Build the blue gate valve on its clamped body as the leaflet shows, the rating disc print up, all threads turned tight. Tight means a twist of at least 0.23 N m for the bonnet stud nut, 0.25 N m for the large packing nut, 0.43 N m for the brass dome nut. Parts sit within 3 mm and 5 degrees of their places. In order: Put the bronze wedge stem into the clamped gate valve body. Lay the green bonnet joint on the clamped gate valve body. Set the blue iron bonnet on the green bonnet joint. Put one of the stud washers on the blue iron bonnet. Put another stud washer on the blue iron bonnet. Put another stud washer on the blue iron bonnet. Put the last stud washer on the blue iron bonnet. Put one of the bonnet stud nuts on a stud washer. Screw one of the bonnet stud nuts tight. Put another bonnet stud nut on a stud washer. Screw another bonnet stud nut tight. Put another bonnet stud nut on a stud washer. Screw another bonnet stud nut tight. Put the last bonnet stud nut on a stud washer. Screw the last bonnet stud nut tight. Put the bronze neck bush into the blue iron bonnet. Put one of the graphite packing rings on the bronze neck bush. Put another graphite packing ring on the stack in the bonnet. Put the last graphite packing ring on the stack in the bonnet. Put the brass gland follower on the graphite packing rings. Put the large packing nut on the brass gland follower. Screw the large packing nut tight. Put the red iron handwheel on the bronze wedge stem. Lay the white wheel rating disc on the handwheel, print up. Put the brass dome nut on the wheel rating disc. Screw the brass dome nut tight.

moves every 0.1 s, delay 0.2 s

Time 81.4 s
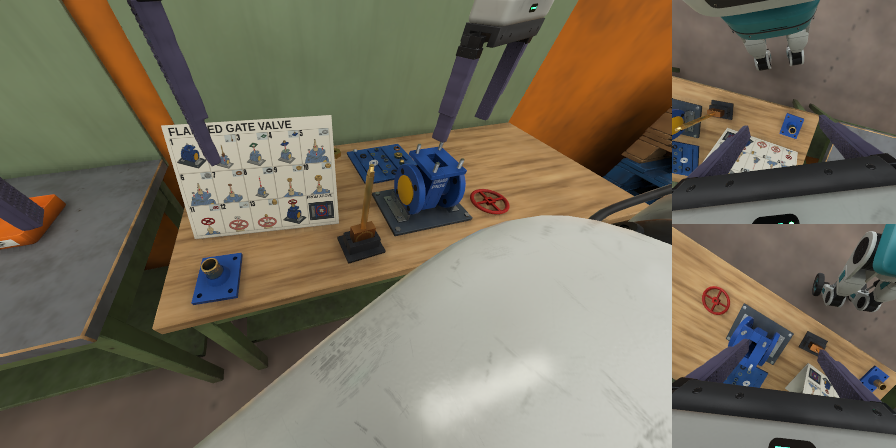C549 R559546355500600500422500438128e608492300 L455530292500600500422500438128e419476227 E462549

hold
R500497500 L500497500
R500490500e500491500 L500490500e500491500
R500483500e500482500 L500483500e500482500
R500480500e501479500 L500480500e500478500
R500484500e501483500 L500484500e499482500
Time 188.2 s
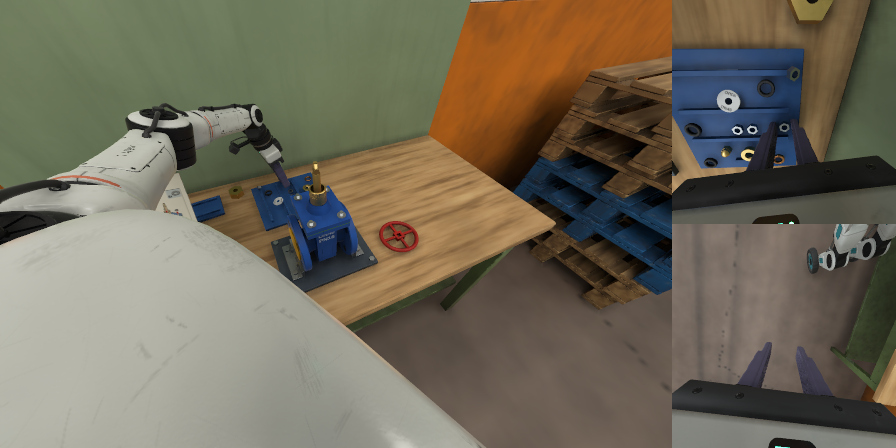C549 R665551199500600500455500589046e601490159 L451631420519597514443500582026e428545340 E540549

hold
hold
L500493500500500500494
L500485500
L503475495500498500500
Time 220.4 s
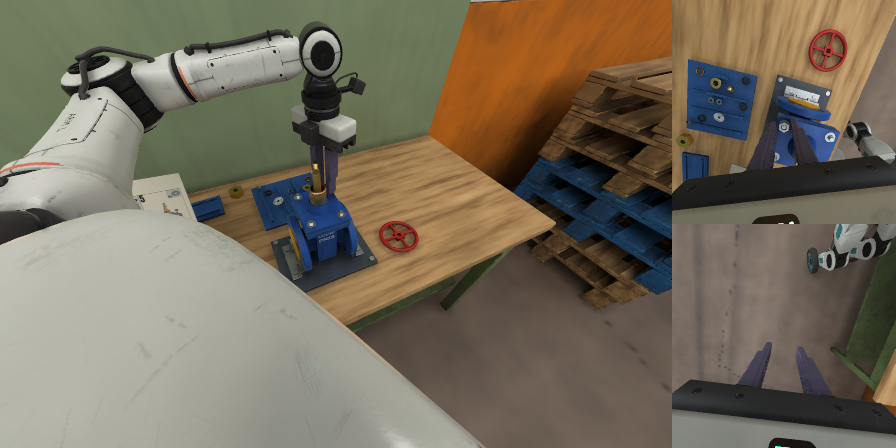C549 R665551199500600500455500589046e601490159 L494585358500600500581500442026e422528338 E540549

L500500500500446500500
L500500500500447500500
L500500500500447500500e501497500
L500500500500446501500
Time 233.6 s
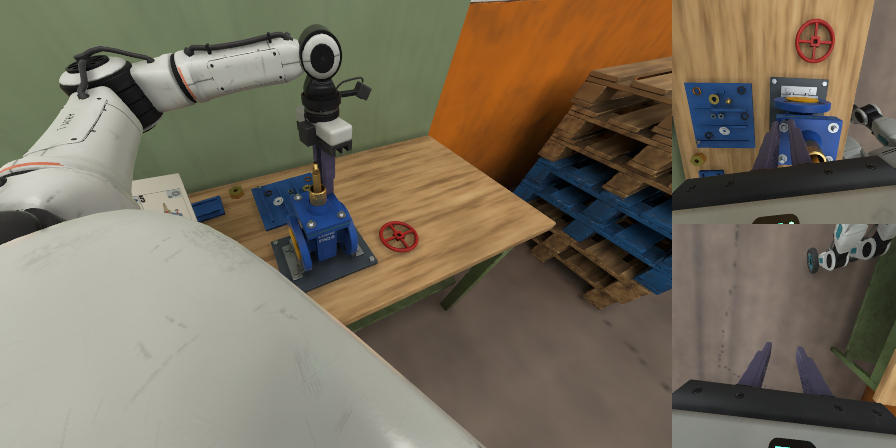C549 R665551199500600500455500589046e601490159 L494586358500600500558500419016e422528338 E540549

hold
hold
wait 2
L500500500500497500500
L500500500500481500500
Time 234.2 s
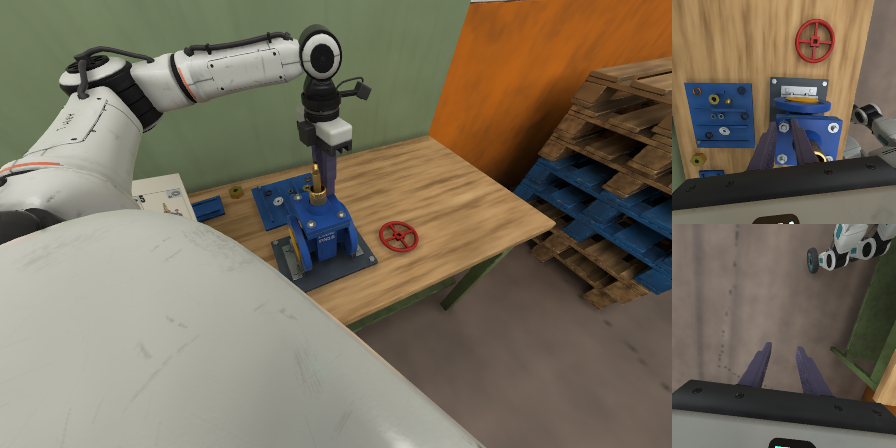C549 R665551199500600500455500589046e602490159 L494586358500600500558500419026e422528338 E540549

L500500500500463500500
L500500500500455501500
L500500500500454501500
L500500500500454500500e501497500
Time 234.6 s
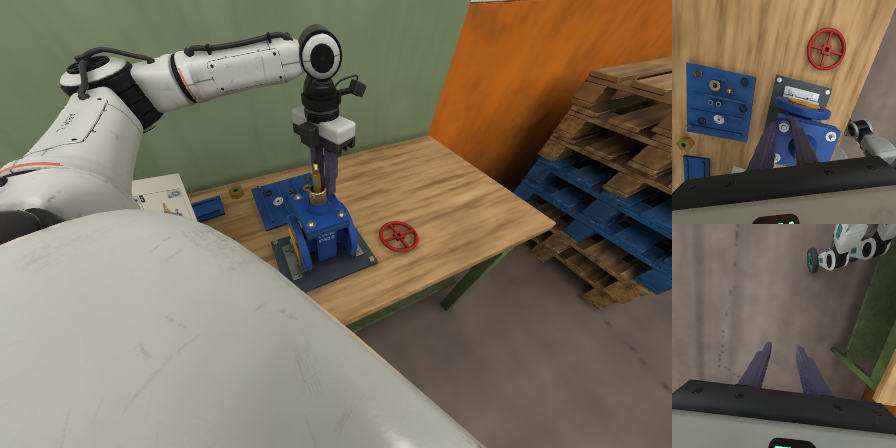C549 R665551199500600500455500589046e601490159 L494586358500600500579500438026e422528338 E540549

L500500500500457500500
L500500500500473500500
L500500500
L500500500500499500500
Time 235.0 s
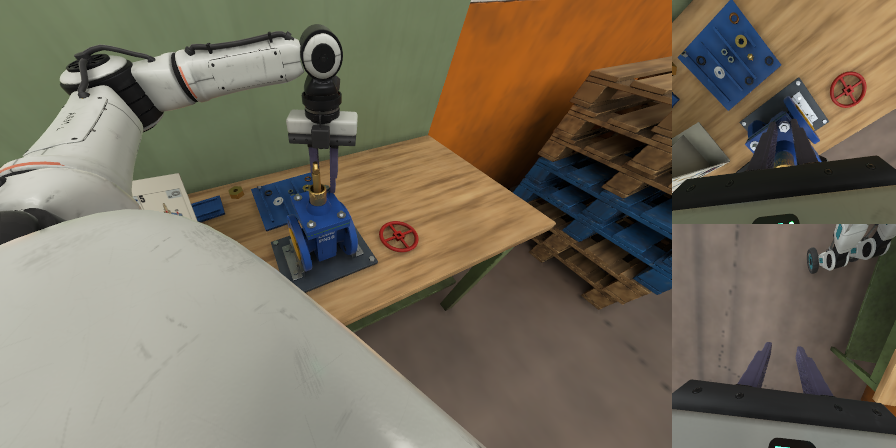C549 R665551199500600500455500589046e602490159 L494586358500600500600500501026e422527338 E540549

hold
L500500500500500500474
hold
hold
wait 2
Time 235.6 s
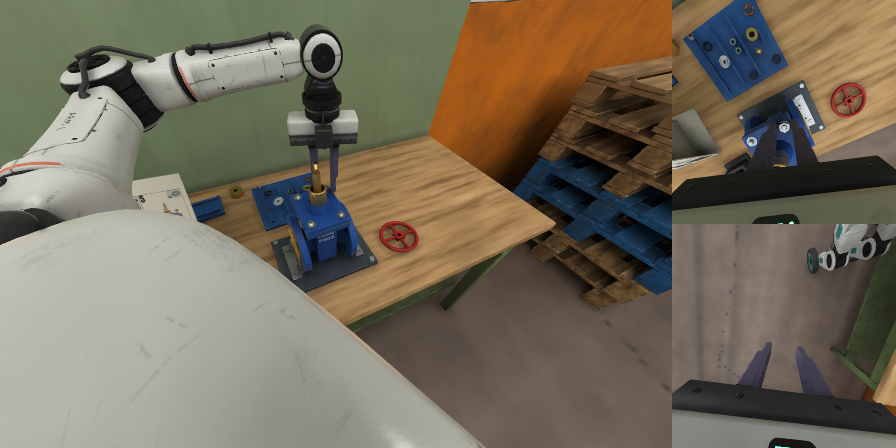C549 R665551199500600500455500589046e601490159 L494586358499600499600501510026e422528338 E540549

hold
L500500500500502500500
L500500500500509500500
L500500500500518500500
L499500500500522500500
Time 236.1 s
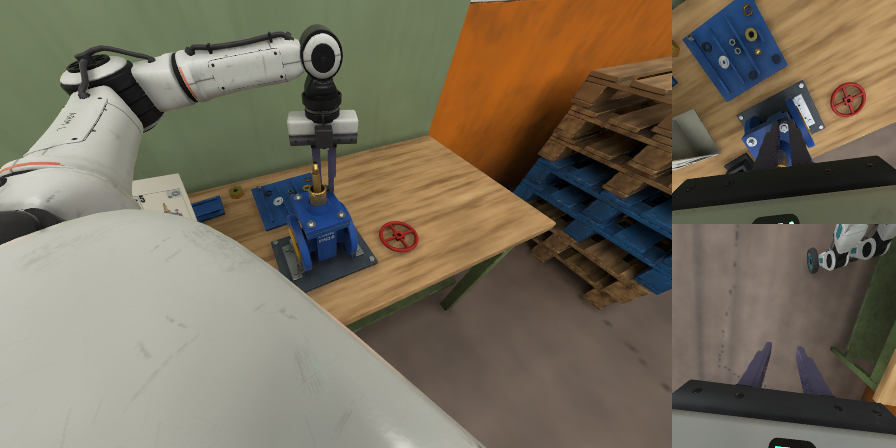C549 R665551199500600500455500589046e601490159 L494586358500600499600500508016e422528338 E540549

L499500500500523500500
L500500500500524500500
L500500500500522500500
L500500500500515500500
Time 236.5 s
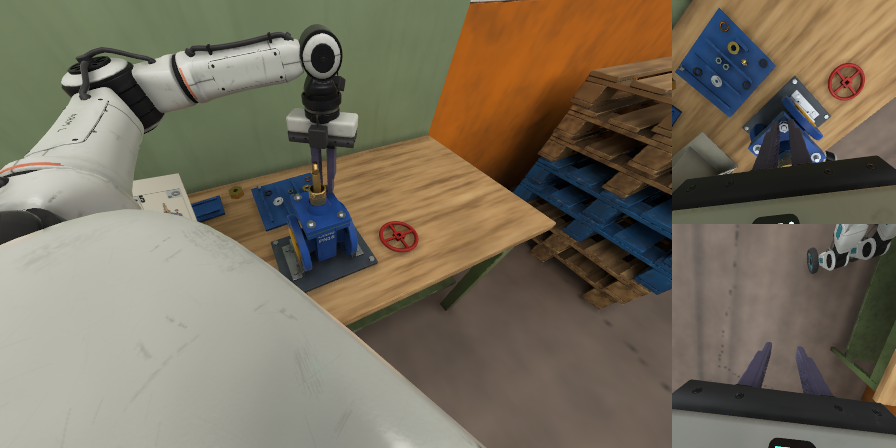C549 R665551199500600500455500589046e601490159 L494586358500600500597500477016e422528338 E540549

hold
hold
L499500500500502500510
hold
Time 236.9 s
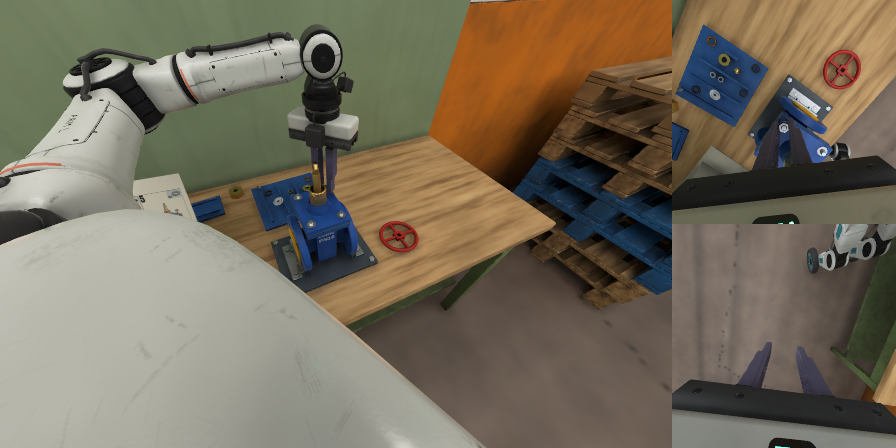C549 R665551199500600500455500589046e601490159 L494586358500600500593500463016e422528338 E540549

hold
hold
hold
hold
hold
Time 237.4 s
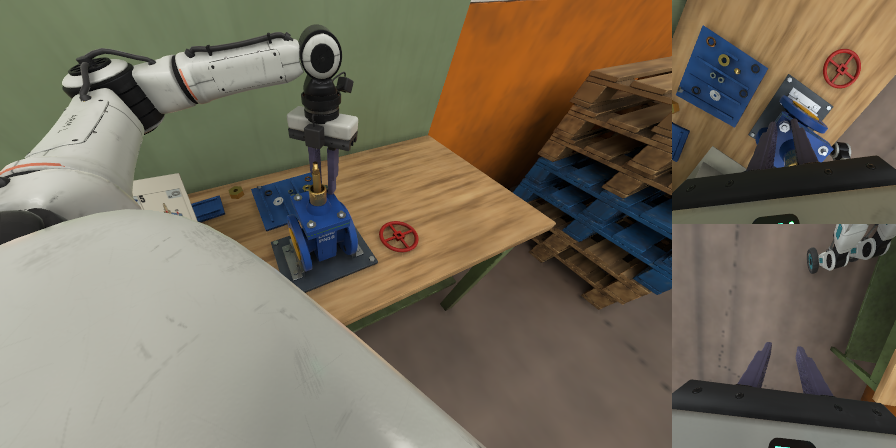C549 R665551199500600500455500589046e602490159 L494586358500600500592500462026e422528338 E540549

hold
L501489500e501493500
L500479501500499500500
L495477506500494500500
L490481513500488500500
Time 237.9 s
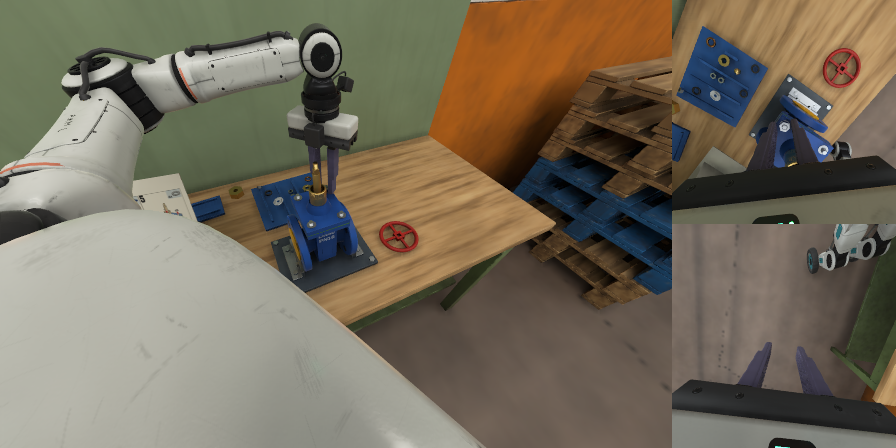C549 R665551199500600500455500589046e602490158 L494584358500600500592500461026e422527338 E540549

L487492518500484500500
L486504520500482500500
L485510521500481501500
L485510521500481501500
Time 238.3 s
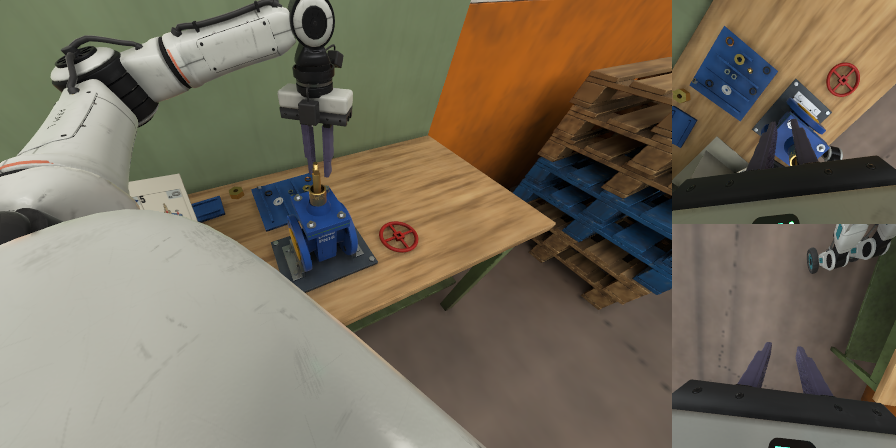C549 R665551199500600500455500589046e602490158 L490577363500600500597500476026e421526338 E540549

L485510521501481500500
L484510521501481500496
L484510521500481500500
L485510521500481500500
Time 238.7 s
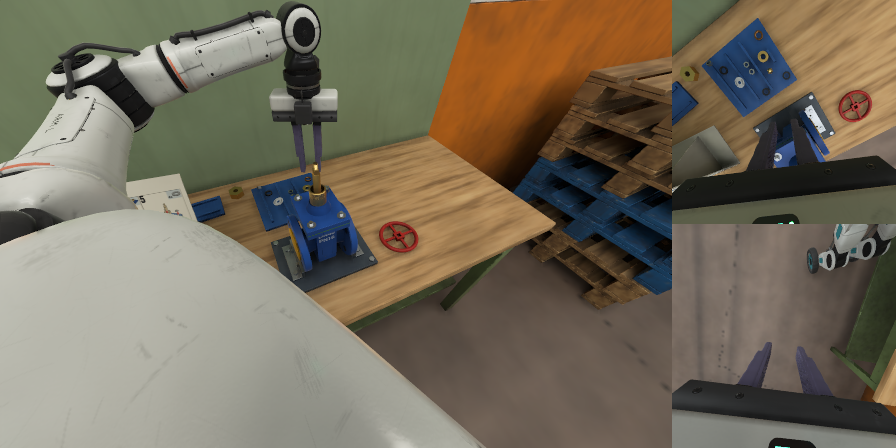C549 R665551199500600500455500589046e601490158 L483581372500600500600500505026e419527337 E540549

L486511520501481500500
L486512519501481501500
L486514518501481501500
L487516518500481500500e499501499
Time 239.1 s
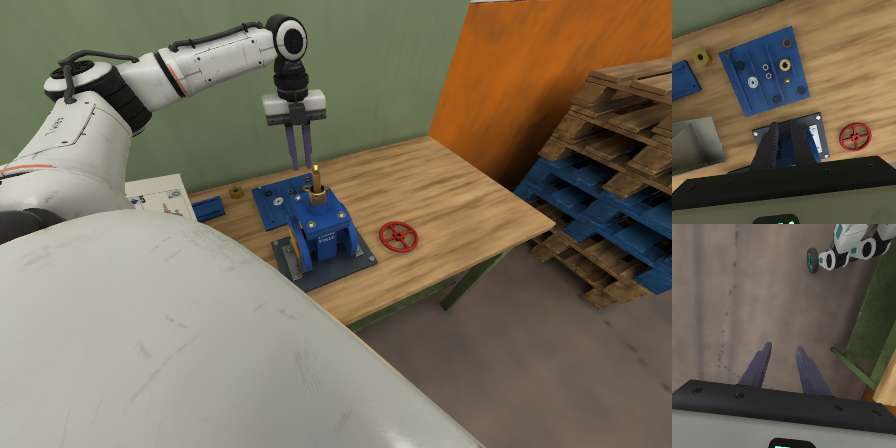C549 R665551199500600500455500589046e602490158 L477586381500600499594500533022e417529336 E540549

L487517518500481500500
L488517517501482500500
L488519516501482500500
L488518517501481500500
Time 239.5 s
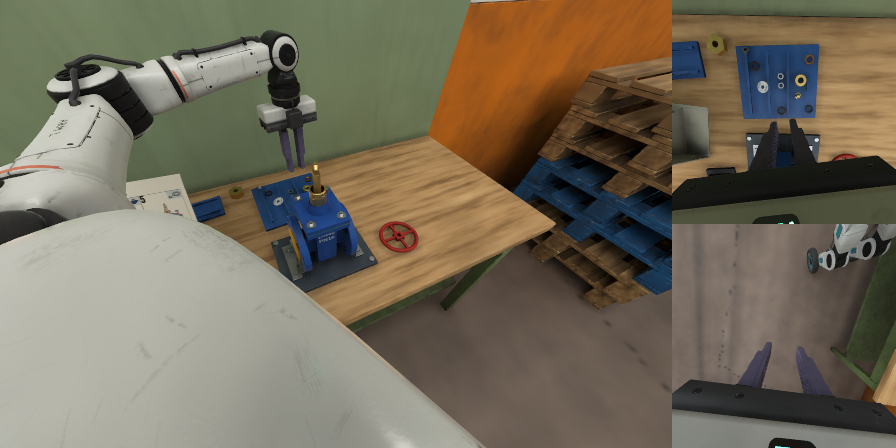C549 R665551199500600500455500589046e602490158 L471593388500600499581501559022e418530336 E540549

L488518517501481500500
L488518517500481500500
L488518517500481500500
L488518517501481500500
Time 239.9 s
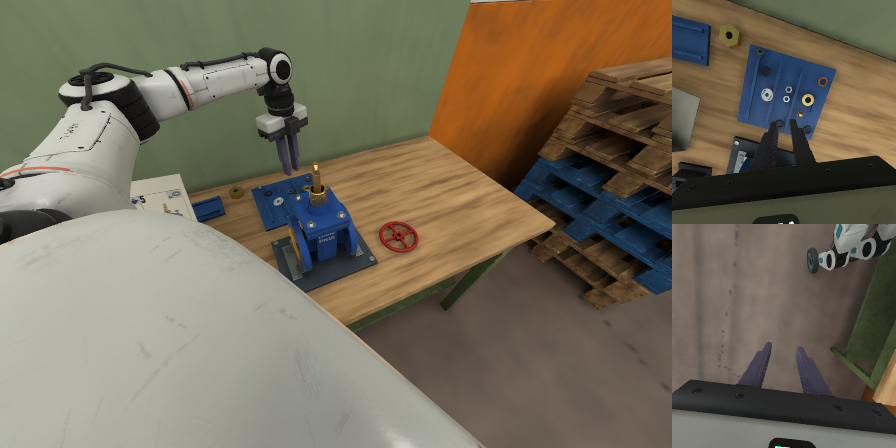C549 R665551199500600500455500589046e602490158 L465601396500600500561500579022e419532337 E540549

L488518517501481501500
L488519516501482501500
L489526515501483500500
L490532514501485500500e513510504
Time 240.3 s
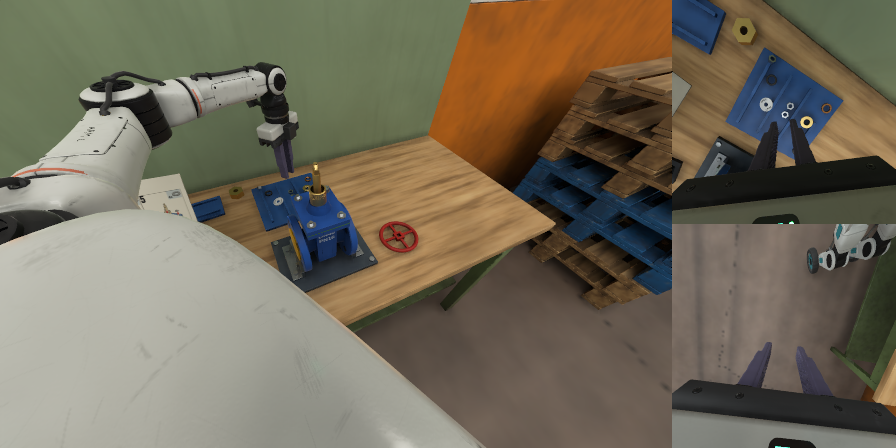C549 R665551199500600500455500589046e602490158 L460609403500600499535501593022e423535339 E540549

L494532508500491500500e512508503
L498525503
L500514501
hold
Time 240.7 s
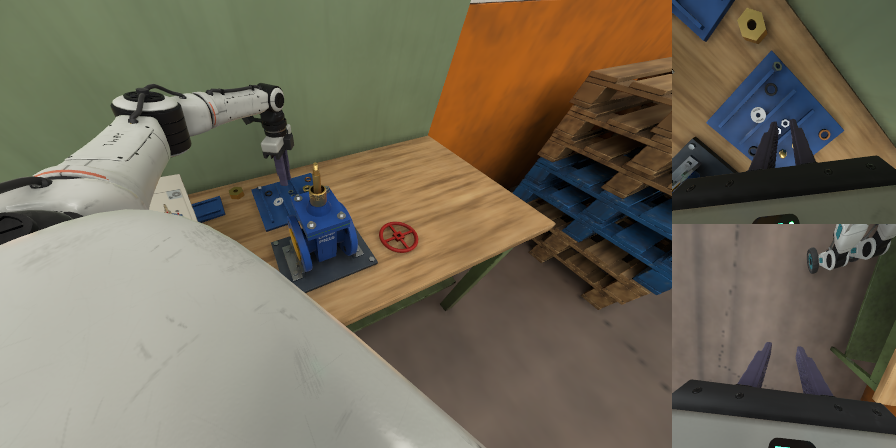C549 R665551199500600500455500589046e602490158 L456621408500600499515501599022e428539340 E540549

hold
hold
hold
L502508500
L503515500501499500500
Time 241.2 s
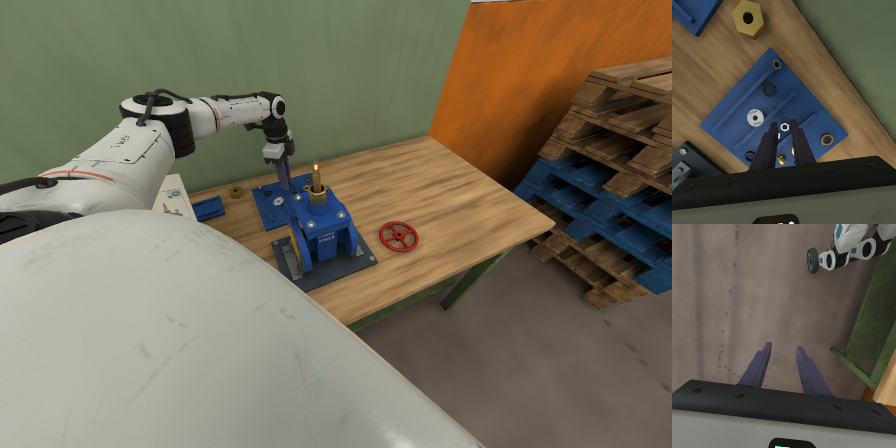C549 R665551199500600500455500589046e601490159 L456625408500600500515500599022e429540341 E540549

L503517500
L501514500
L500508500
L500503500
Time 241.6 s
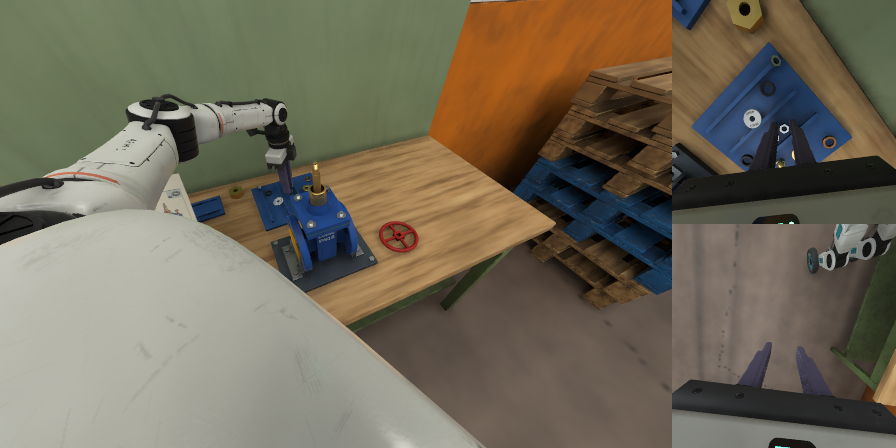C549 R665551199500600500455500589046e602490158 L457630408500600500514500599022e430542341 E540549

hold
L500500500500500500489
hold
hold
hold
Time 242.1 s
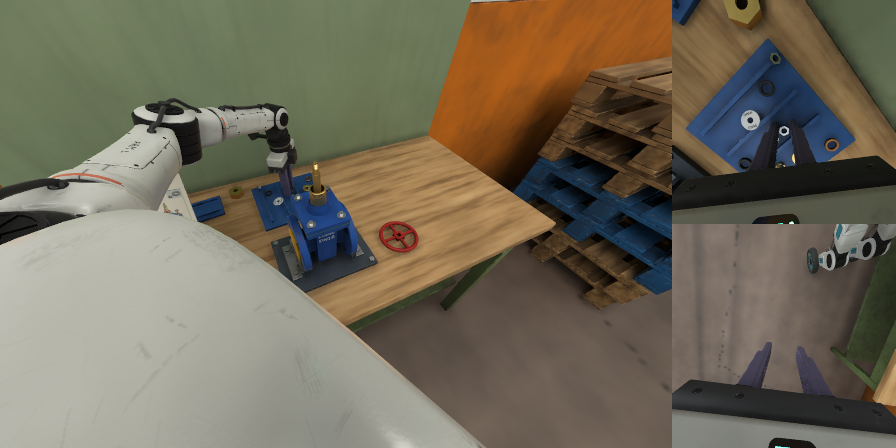C549 R665551199500600500455500589046e601490159 L457632408500600501514500599022e431544341 E540549

hold
hold
L500494500500500500493
L500486499500500500504
L499475495500498500500
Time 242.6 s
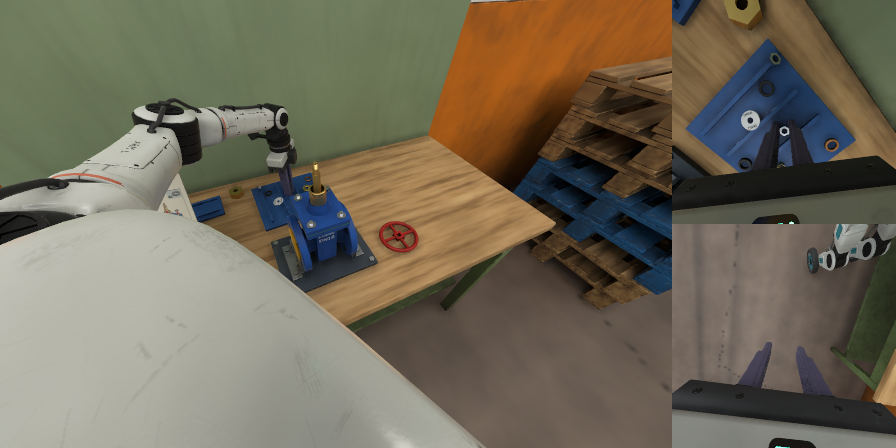C549 R665551199500600500455500589046e602490159 L457632408500600500514500599017e431544341 E540549

L497467489500494500500
L496461480500490500500
L496459472499486500500
L495459468499483500500
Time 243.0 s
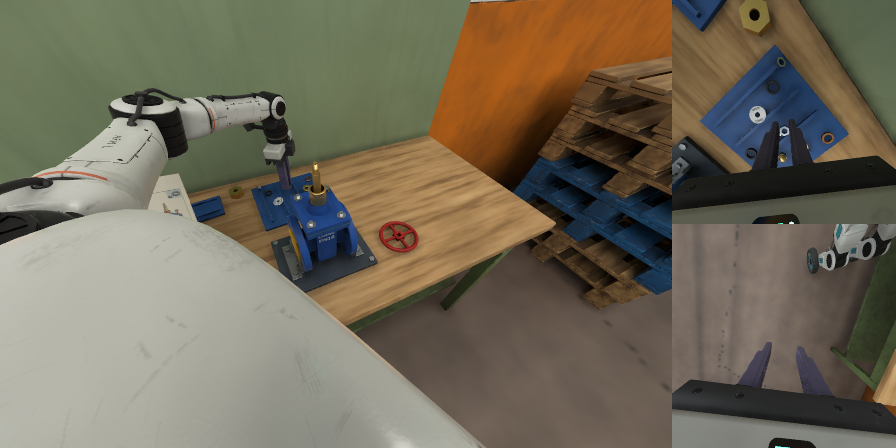C549 R665551199500600500455500589046e601490158 L456622406499600501510499599017e425539339 E540549

L494460466499482500500
L494461465498481499500
L495461465498481499500
L498462464498482500500
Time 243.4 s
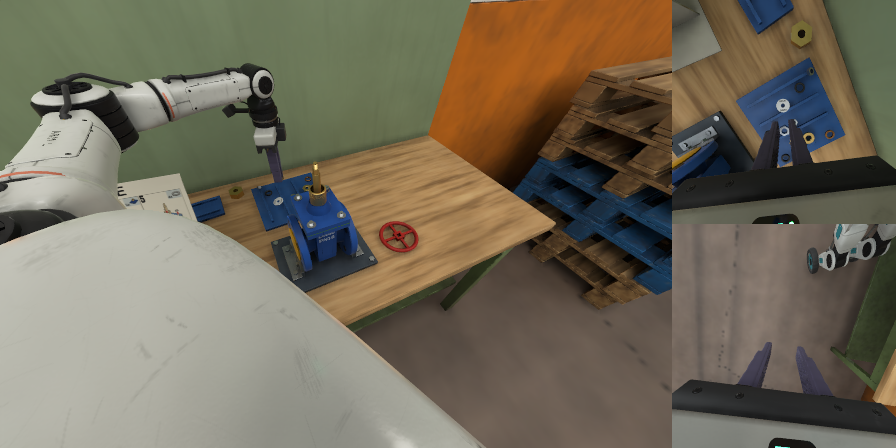C549 R665551199500600500455500589046e602490159 L454604393499600502487498599017e410533332 E540549

L501464463499482501500
L506467462499481500500
L511470460498481500500
L514472458498481500500
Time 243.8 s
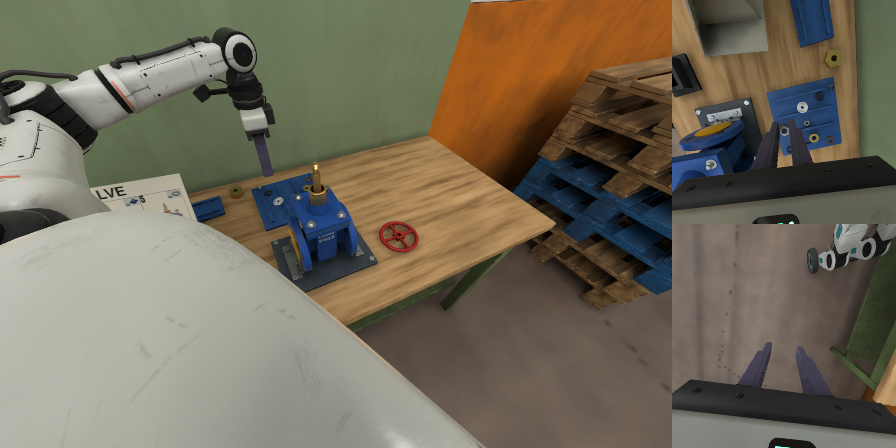C549 R665551199500600500455500589046e602490159 L453588378499600502460498592017e400531325 E540549

L517473458498482500500
L521476459498482500500
L526480460499482500500
L531484461499481500500e515491512
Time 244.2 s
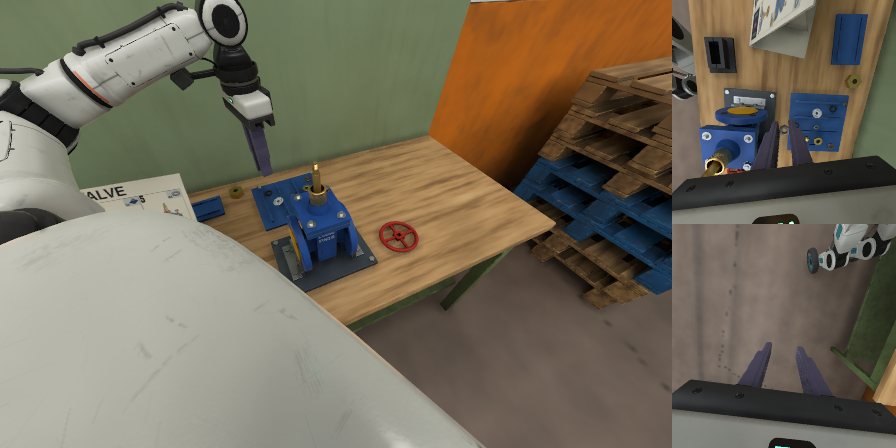C549 R665551199500600500455500589046e602490159 L459575360499600502436498577017e398531323 E540549

L535486461498481499500e521487515
L536487462498482499500
L536490463499482500500
L533499465499483500500
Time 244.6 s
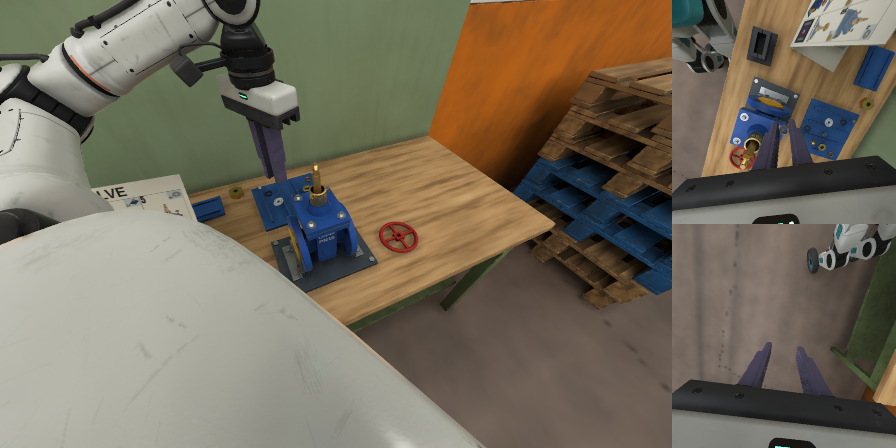C549 R665551199500600500455500589046e602490158 L472568344499600501417498556017e404527327 E540549

L529510470498486499500
L518518482498492499500
L507521493
L501514499
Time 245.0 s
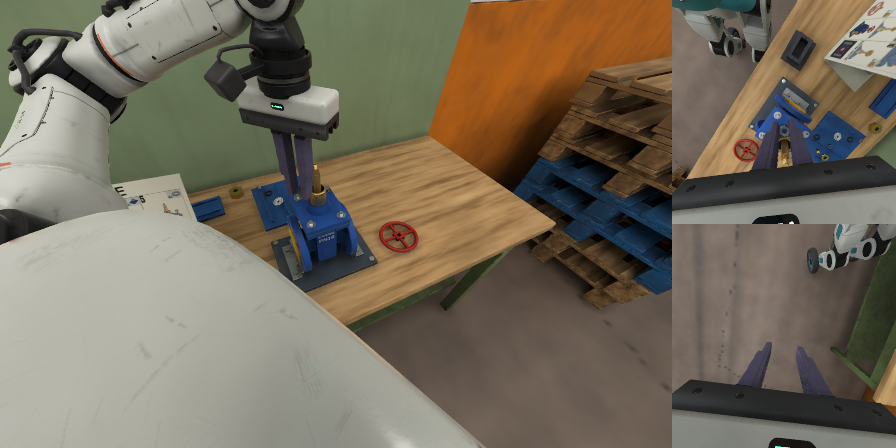C549 R665551199500600500455500589046e601490159 L485567330499600501406498534017e415523334 E540549

L500505500
hold
hold
hold
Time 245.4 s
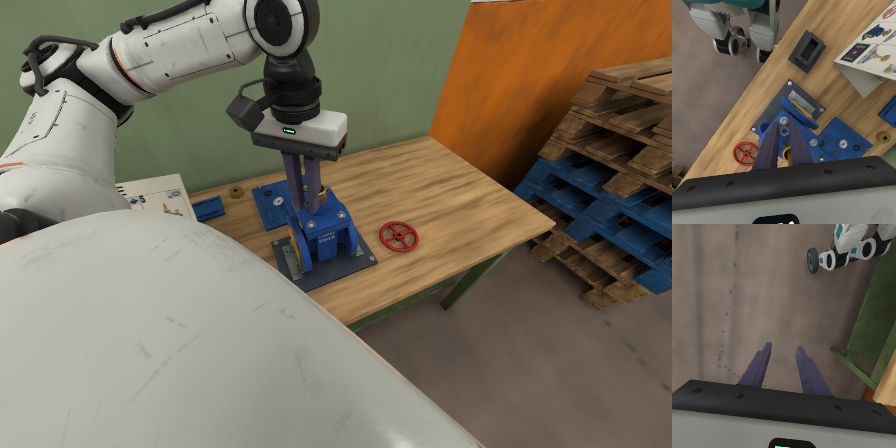C549 R665551199500600500455500589046e602490158 L487573328499600500405499532017e415524335 E540549

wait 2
L500510500
L499520500
L499524500
L500522500500499499500
